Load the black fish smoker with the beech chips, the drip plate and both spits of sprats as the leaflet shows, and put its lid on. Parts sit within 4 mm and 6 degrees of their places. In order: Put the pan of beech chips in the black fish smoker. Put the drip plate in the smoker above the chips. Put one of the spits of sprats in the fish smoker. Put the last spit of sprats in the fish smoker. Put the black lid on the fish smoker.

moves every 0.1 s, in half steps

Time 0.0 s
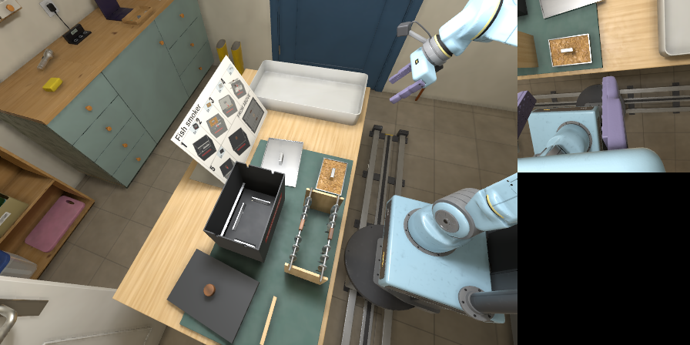C559 R581617382445583511526505596072e631565299

R500500500500500500460
R497506497500496500500
R491516492499488498500
R481530487501478496500
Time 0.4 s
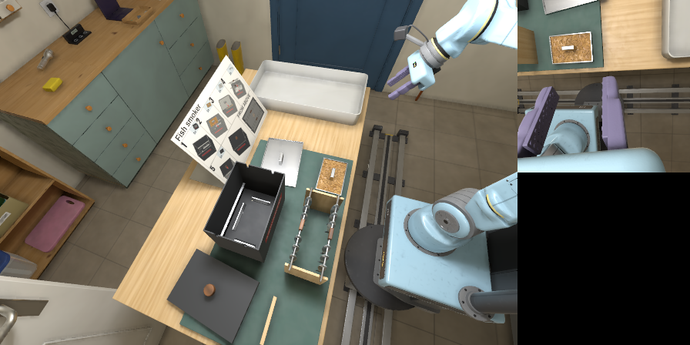C559 R580619381445583507520505598040e631565299

R475540481500470494500
R471548476500466494500
R469552476500464494500
R469552476502462493500
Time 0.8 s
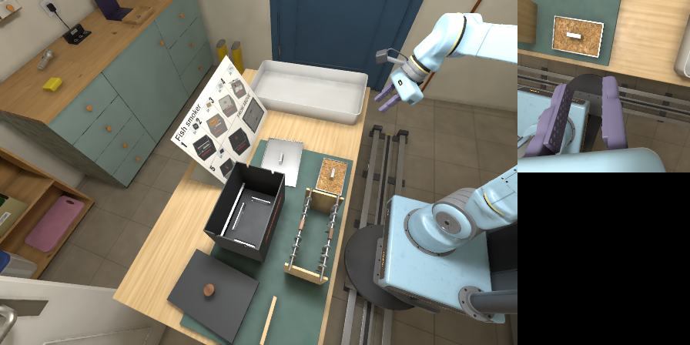C559 R574630376449586494495504600032e629565305

R469550476502464493500
R471550476502464493500
R471552476502462493500
R471550476504464492500
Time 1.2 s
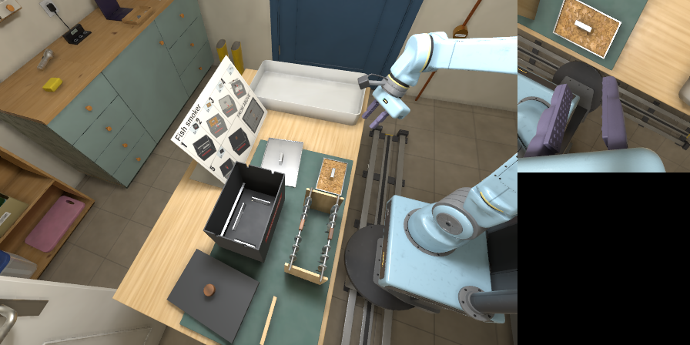C559 R568641371457588482467503594032e625565311

R469550476504464492500
R471550476503464495500
R470552478504462494500
R472550478504464494500
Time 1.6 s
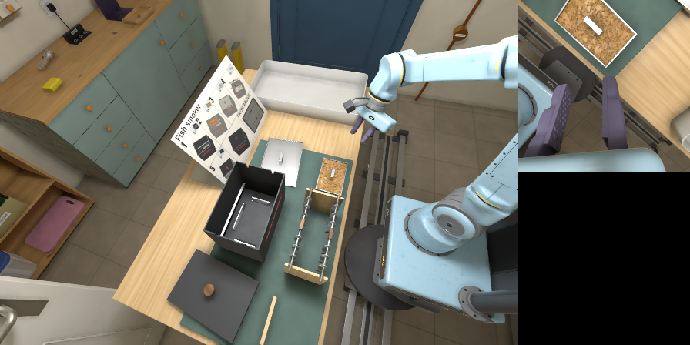C559 R561652365467591475442502582032e619566318

R472550478504464494500
R472550478505464496500
R470550478507464496500
R470550478507464496500
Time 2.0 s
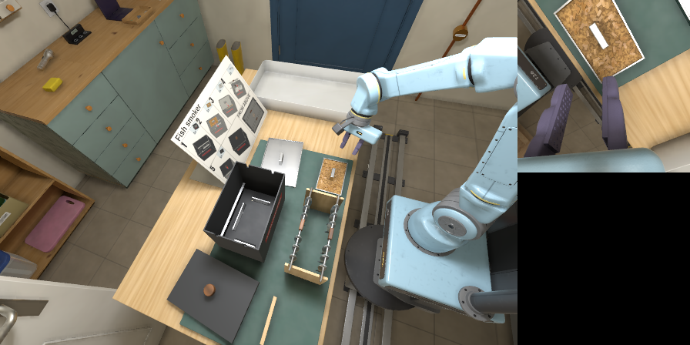C559 R555663361478593471422501563032e612568325

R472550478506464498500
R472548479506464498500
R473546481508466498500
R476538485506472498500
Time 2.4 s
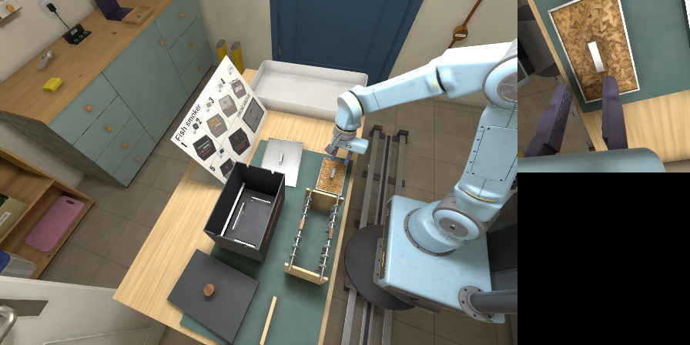C559 R549673356487595471409500541032e604571331

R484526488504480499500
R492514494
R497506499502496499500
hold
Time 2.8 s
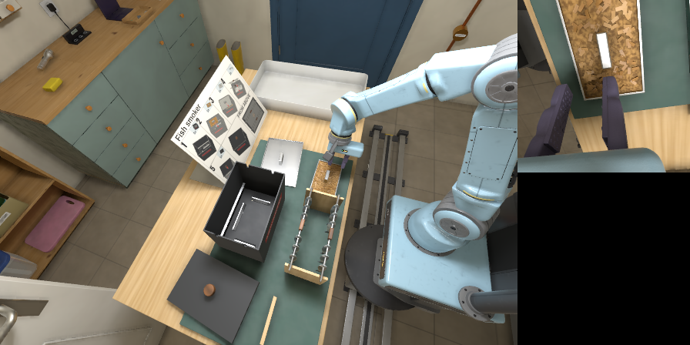C559 R547676355490595471406500534032e601573333

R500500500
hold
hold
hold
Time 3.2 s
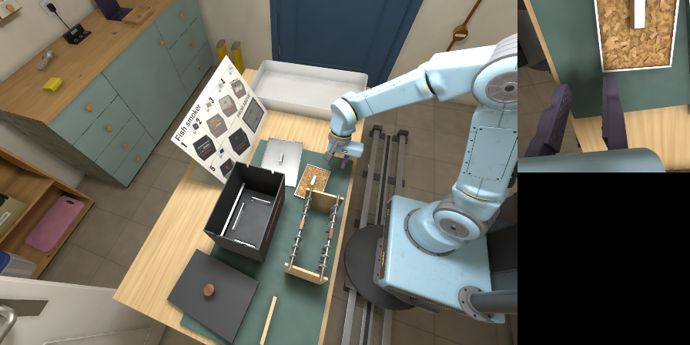C559 R547676355490595471406500534032e601573333

hold
hold
R480504492498504501500
R457508484498508501500
R438514478500512500500
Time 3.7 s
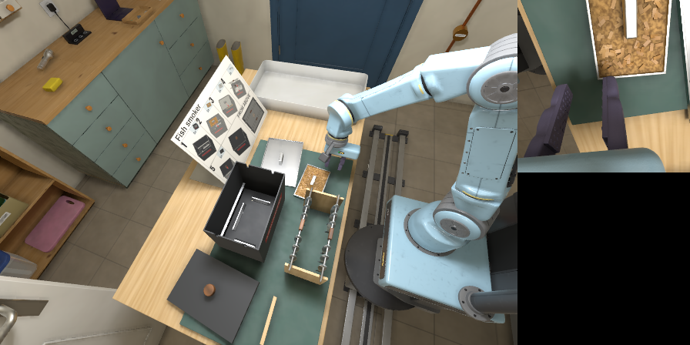C559 R543677353489595471407500537032e598574333

R431518474500514500500
R441530473500510500500
R462538479500506500500
R482534485
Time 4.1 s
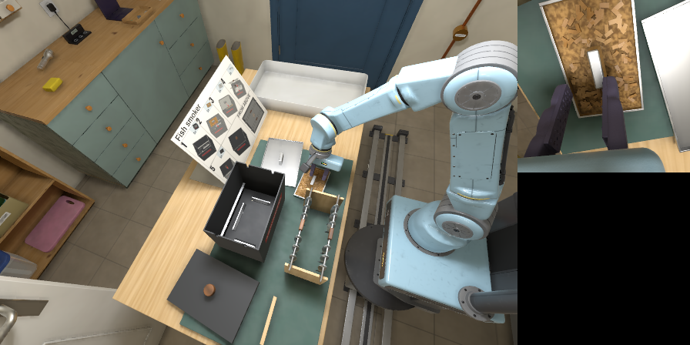C559 R531683348487595472410501544032e589577335

R494530489
R499528490e490510516
R499526492
R501516496
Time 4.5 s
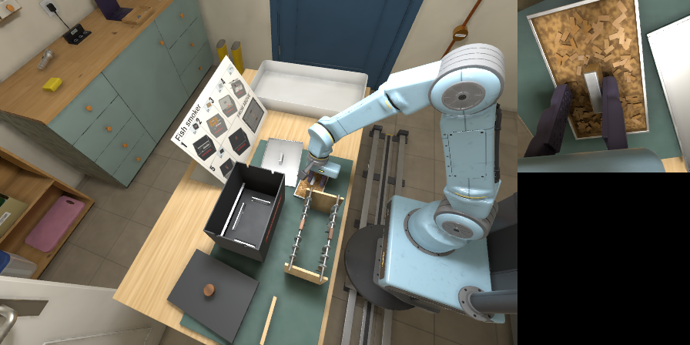C559 R530689346487595472410500544032e586580337

hold
hold
hold
R500500500500500500468
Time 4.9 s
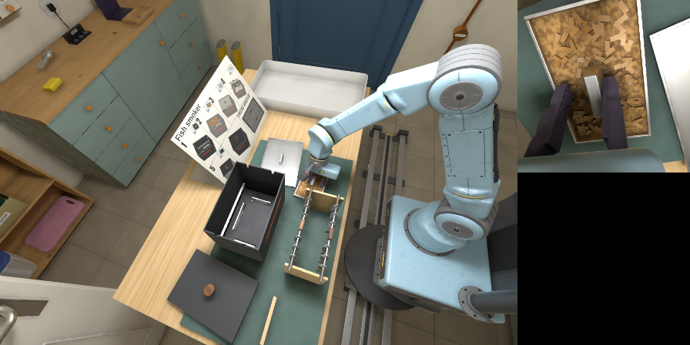C559 R530690346487595472410500544032e586580337

hold
hold
hold
hold
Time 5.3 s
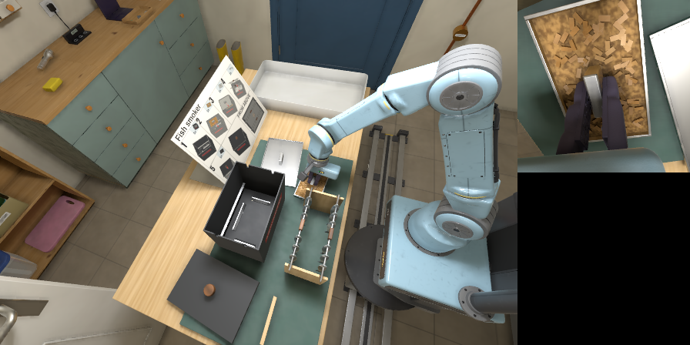C559 R530690346487595472410500544012e586580337

hold
R500488500
R500470500
R501444504
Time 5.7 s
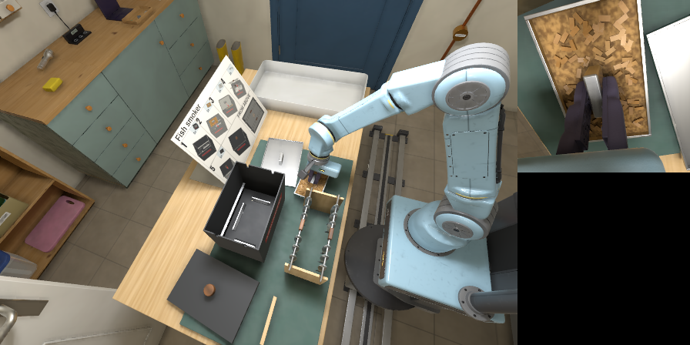C559 R530685346487595472410500544012e587579336

R504420511501498502500
R505402515
R503396516500496500500
R497392509
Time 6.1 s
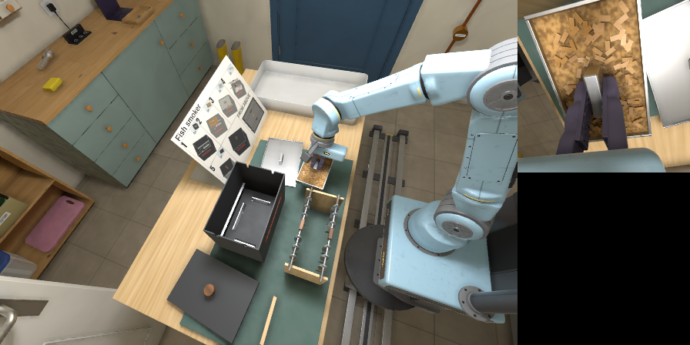C559 R531664349487595472409500542012e597573329

R490392501500496500500
R479396488
R467402477500496500500
R454414462
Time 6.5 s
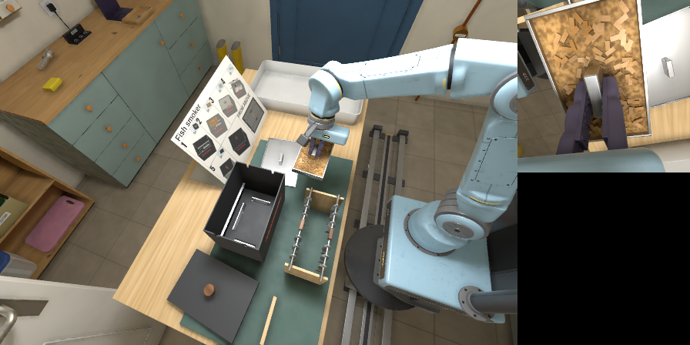C559 R526642345487595472408500540012e601570324

R442430451498498501500
R430448445498496501500
R420468441
R413484439500498500500
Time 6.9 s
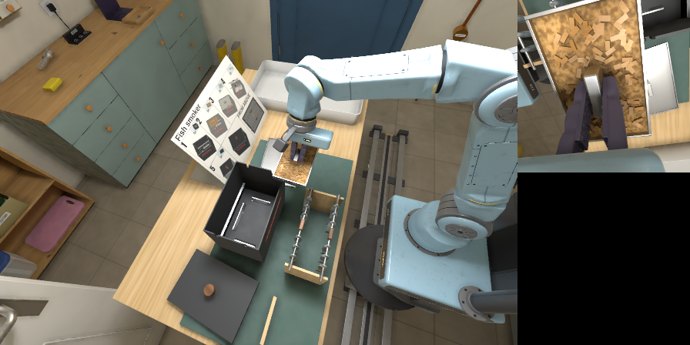C559 R510633333488595471408500538012e594572323

R411496438500496500500
R410506441
R410514443499498503500
R411518446499498503500
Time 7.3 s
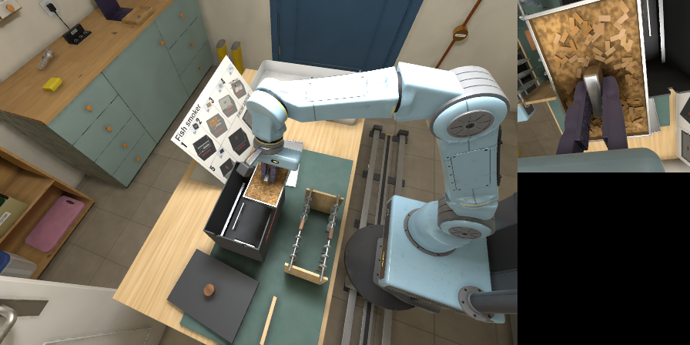C559 R491634320489595471407500536012e579580322

R417518449501496502500e424548499
R427518456
R449514470
R471506482
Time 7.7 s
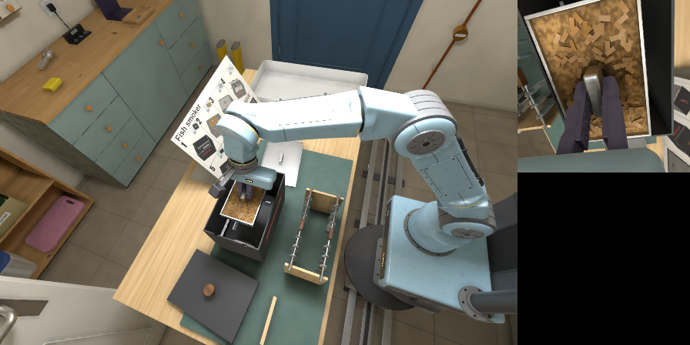C559 R477638311489595471406500534012e565589321

R487502494498500501500
hold
hold
hold
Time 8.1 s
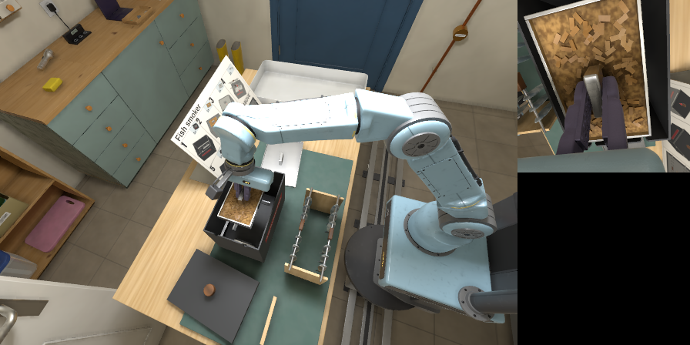C559 R476638311489595470406500534012e563590321

R502518506
R503538510502498499500
R502560508
R501574502
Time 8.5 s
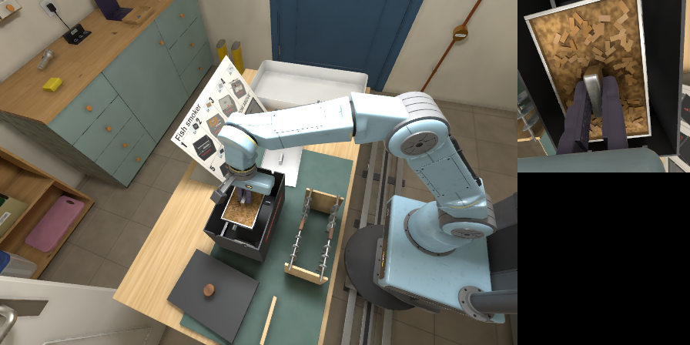C559 R476648312489595471406500534012e563590322

R498584501
R498584501
R500584500
R503584501
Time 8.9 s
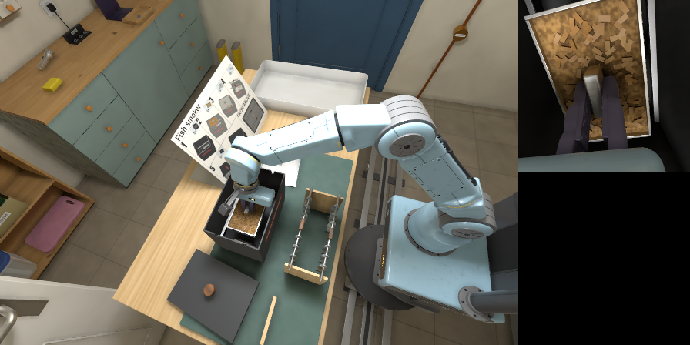C559 R476667312489595471406500534012e560593323

R503580501
R500572500
R500558500
R502546499
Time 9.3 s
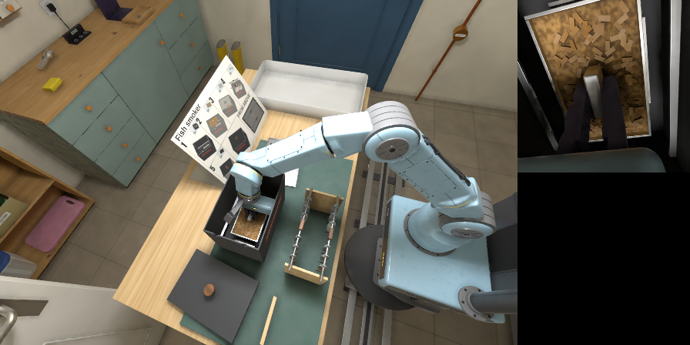C559 R476682312490595471406500533012e556598325

R502532499
R500524500
R500518500e495508510
R502516499
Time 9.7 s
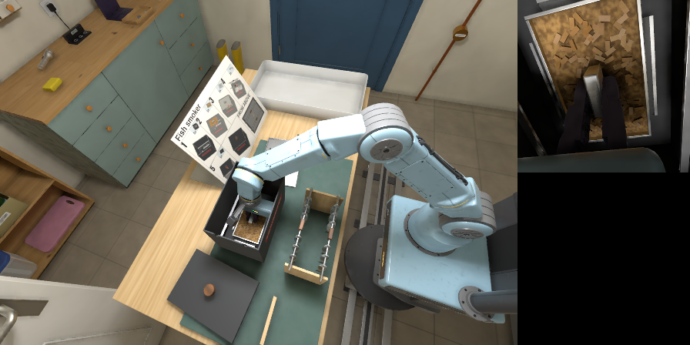C559 R476687312489595471406500533012e554600326

R501510502
hold
hold
R499502498500502500520
hold
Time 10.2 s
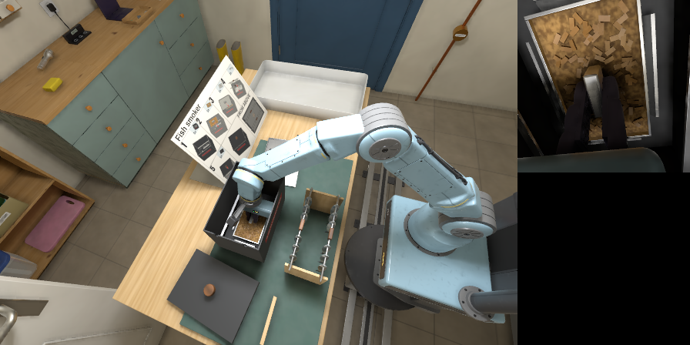C559 R476688312490595471406500534015e553601326

hold
hold
hold
hold
R501490502
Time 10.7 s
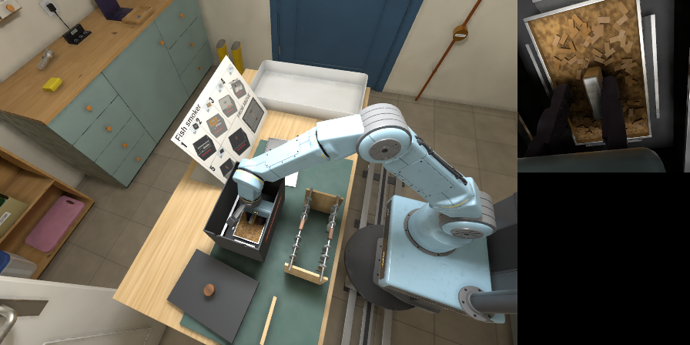C559 R476688312490595471406500534032e553601326

R499472503
R498446501
R497422499
R500404500
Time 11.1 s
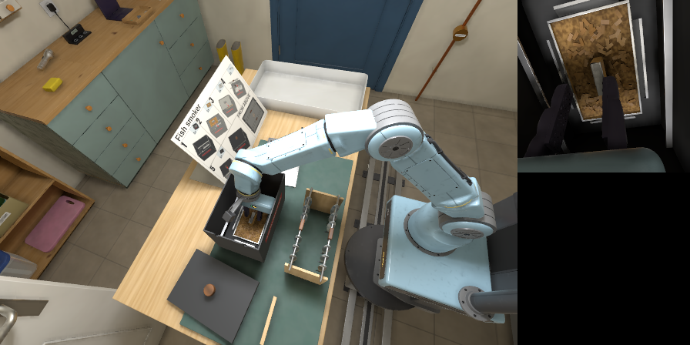C559 R476675312489595471406500534032e557597325

R501396502
R505396509500498500500
R509402522498496501500
R518412545496496501500
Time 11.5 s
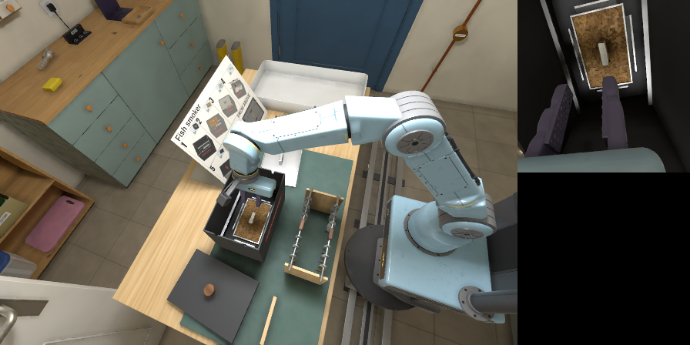C559 R477652316489595470406500533032e562591323

R527426565496498501500
R534442579496498501500
R536458587496496501500
R536480593496496501500
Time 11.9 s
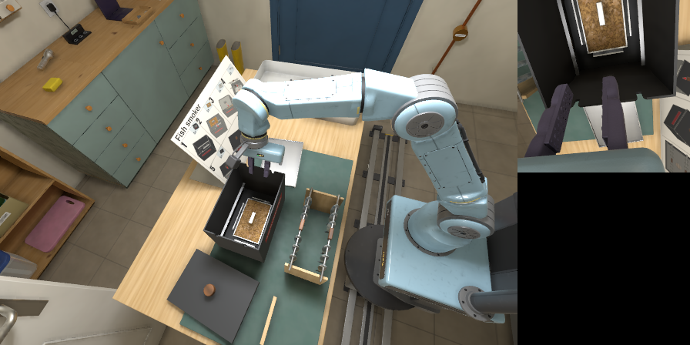C559 R484641333489594467405500531032e569588330

R539506595496496501500e523502552
R537532591496496501500
R534550586496498501500
R531564578496498501500
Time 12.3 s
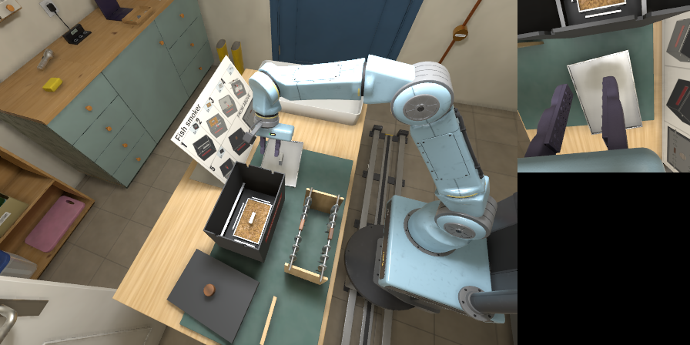C559 R492649353489593464404500529032e573589340

R529572572496496501500
R528576569
R528580567498498501500
R525580564496498501500
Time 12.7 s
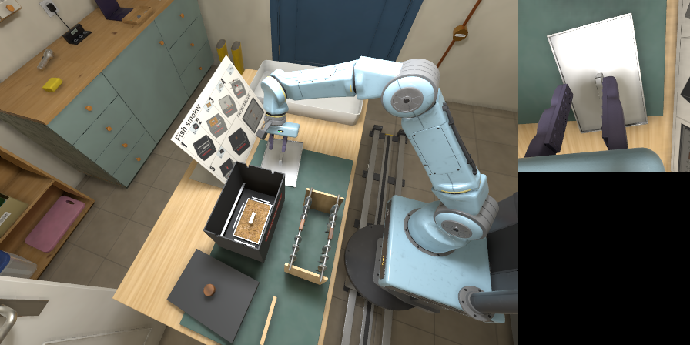C559 R498665367489592461403500526032e573594350

R524576562496496501500
R523564552
R517546539498498501500
R509526520
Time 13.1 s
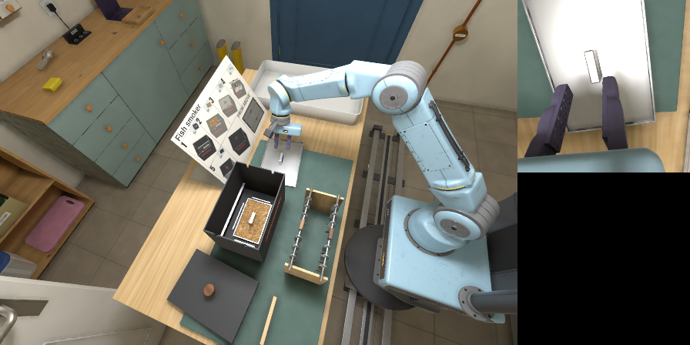C559 R502678377489591459403500524032e573601359

R503512510
hold
hold
R503516495
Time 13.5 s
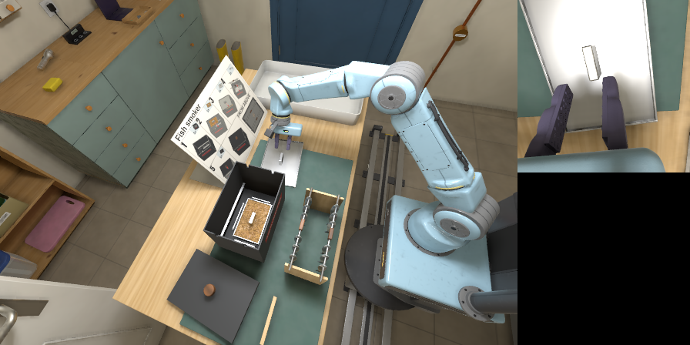C559 R502679378489591459403500524032e572601360

R503534489e500506506
R501540485499498498500e496510508
R501534485e495508504
R501530485
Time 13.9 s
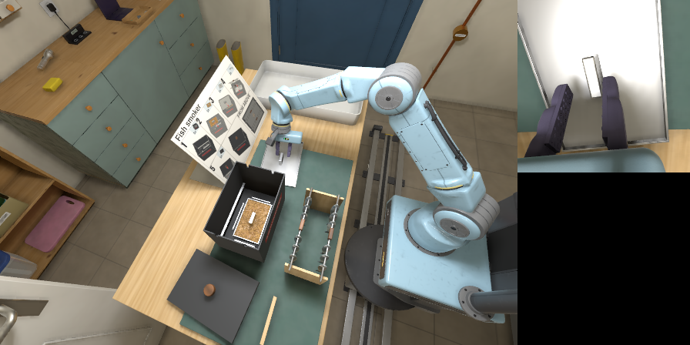C559 R503687375490591459403500523032e572603361

R501526489
R501524489
R501520489
R500512494
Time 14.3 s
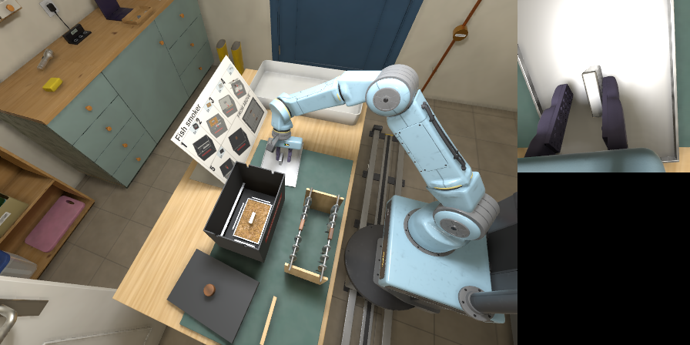C559 R503691372491591459403500523032e571604361

hold
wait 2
R500500500500500500468
hold
hold
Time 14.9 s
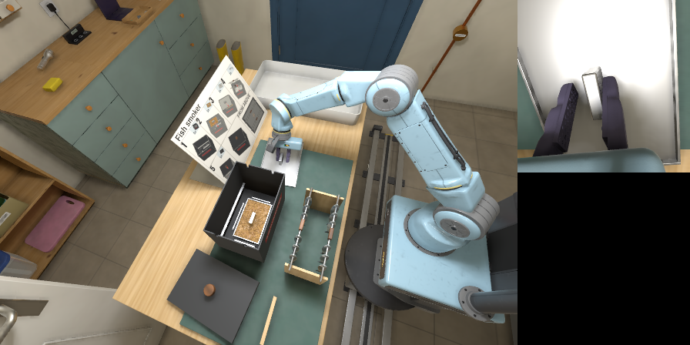C559 R503692372491591459403500523021e570604361

hold
hold
hold
R500490500
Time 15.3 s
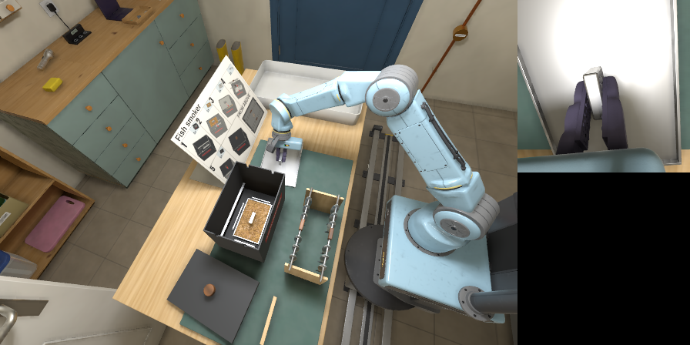C559 R503692372491591459403500523012e570604361

R500470500
R500442500
R501418502500502500500
R500404500500504500500
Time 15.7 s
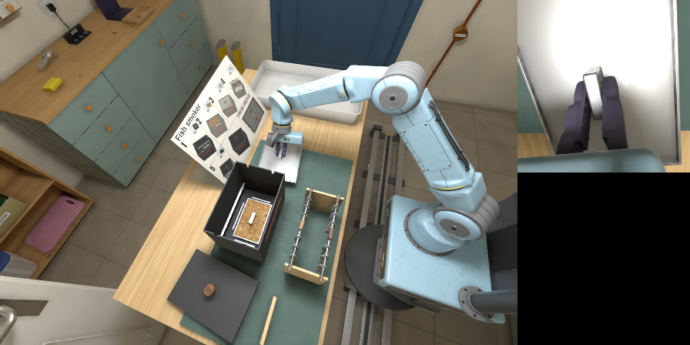C559 R503681372490591459403500524012e573600358

R500394500
R499392496500502500500
R498394494500504500500
R493396485
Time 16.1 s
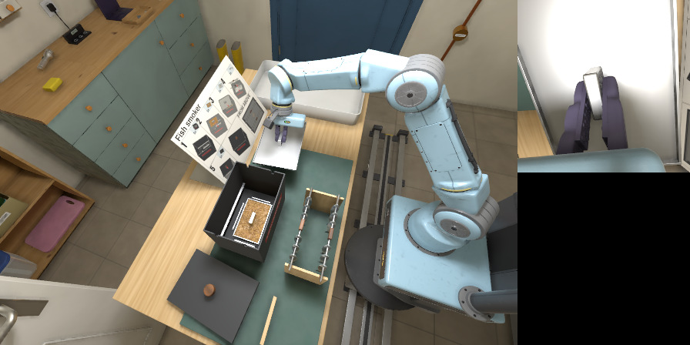C559 R503658372489591460404500527012e577593352

R488398475500502500500
R478420452500502500500
R468450426500504500500e496486468
R458476408e491488465
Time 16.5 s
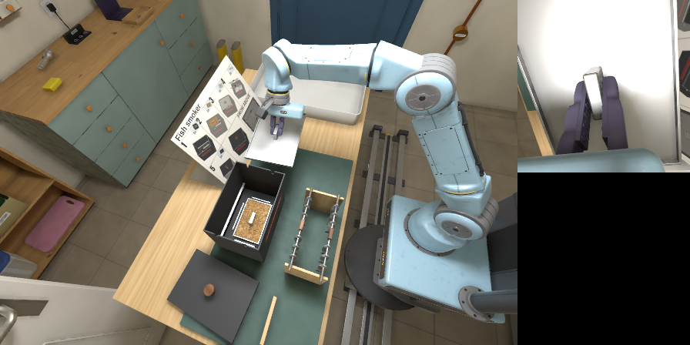C559 R498641362488591460404500529012e577589346

R456490407500502500500
R454494403498504501500
R456496403
R456498403500502500500
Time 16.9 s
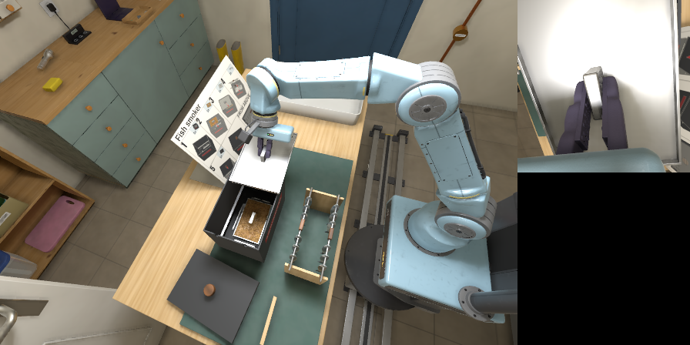C559 R489640341487591460405500531012e573587337

R456498403500504500500
R458498407
R461498410500502500500
R466498425500502500500
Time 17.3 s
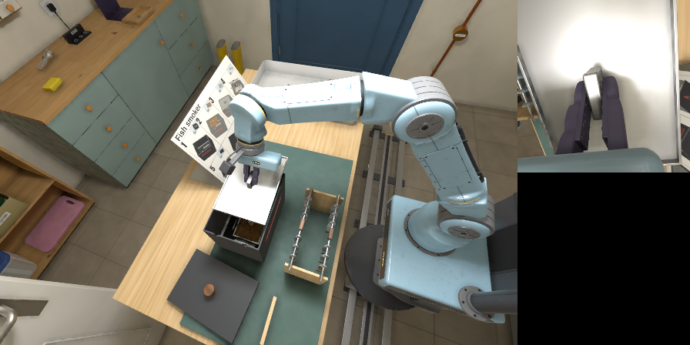C559 R480640320487591461406501533012e567589328

R476498445
R486498469
hold
R499498498
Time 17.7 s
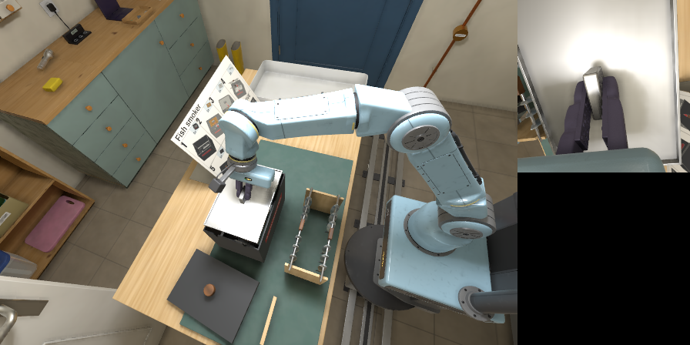C559 R476640312486591461406500534012e564590324

hold
hold
R500510500498502501500
R500522500
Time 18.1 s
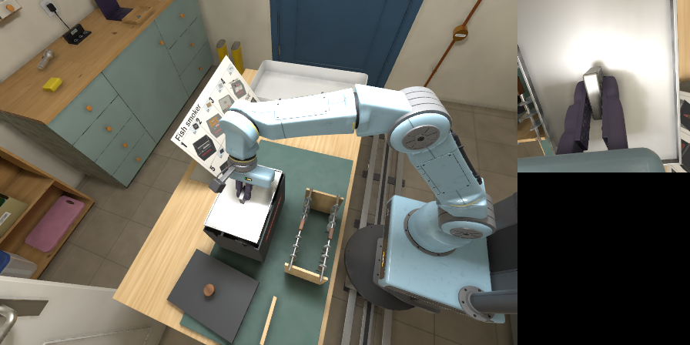C559 R476641312486591461406500534012e564590324

R500526500
R500524500
R502532499
R500544500
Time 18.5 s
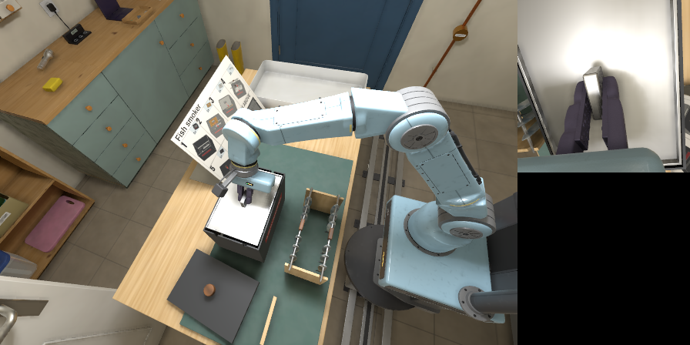C559 R476647312486591460406500535012e564590325

R500556500
R500564500e492512513
R501568502e490514516
R501566502
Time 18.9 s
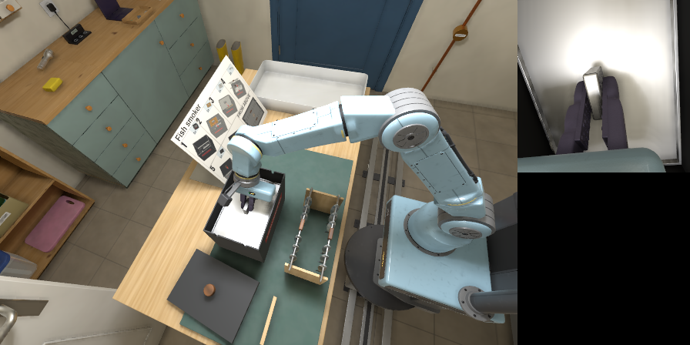C559 R476661312486591460406500535012e562593327

R500564500
R500562500
R500548500
R503532501
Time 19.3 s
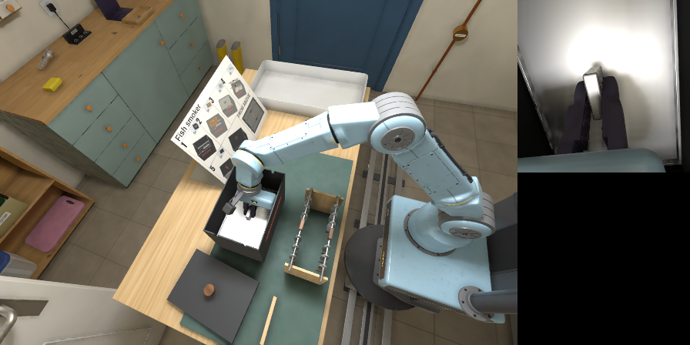C559 R476674312486591460406500534012e558596329

R503522501
R500516500
R500510500
R500502500
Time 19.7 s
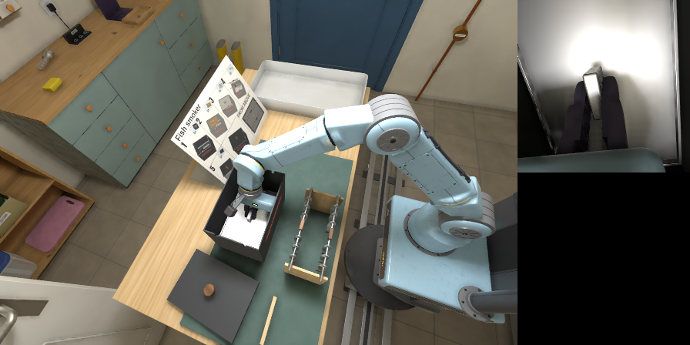C559 R476678312486591460406500535012e557598329

hold
hold
R500500500500500500510
R500500500500500500509
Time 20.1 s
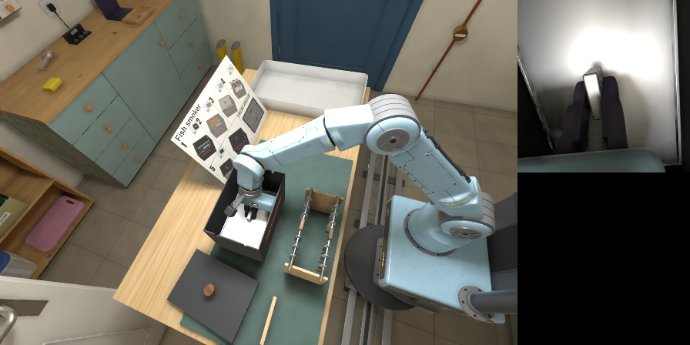C559 R476678312486591460406500534016e557598329

hold
hold
R500492500
R498474501
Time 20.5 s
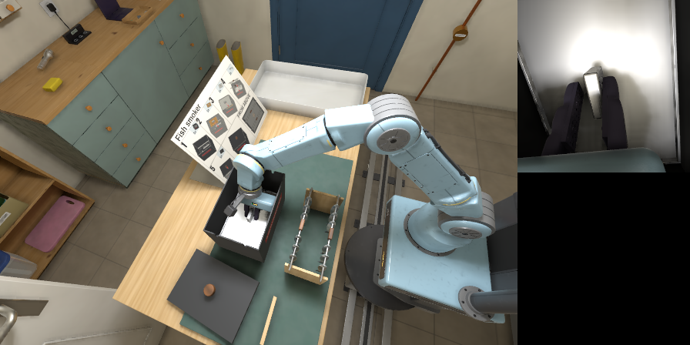C559 R476677312486591460406500534021e557597329

R498448501
R500424500
R504408499
R508400498497500503500
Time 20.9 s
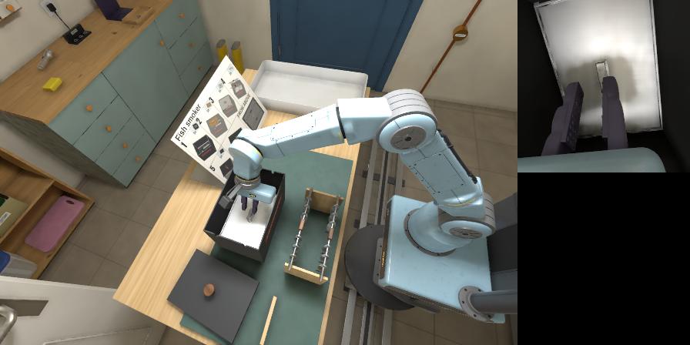C559 R476660312485590460406500535021e561593327

R522400495493500504500
R542406493492500502500
R563424488492500502500e569452499
R580446481490498503500e583446497
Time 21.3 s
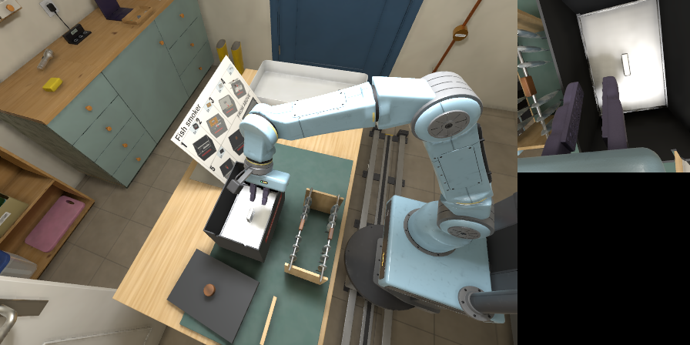C559 R487642310483588455406499535021e573584326

R589480482490498503500
R591514482490500503500
R589540482492500502500
R579552485492500502500
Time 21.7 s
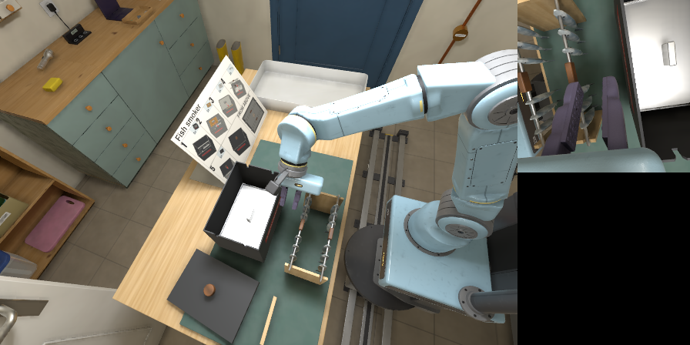C559 R506646306481584449406499535021e590574323

R563550488492500502500
R546538492
R526524496
R510510499
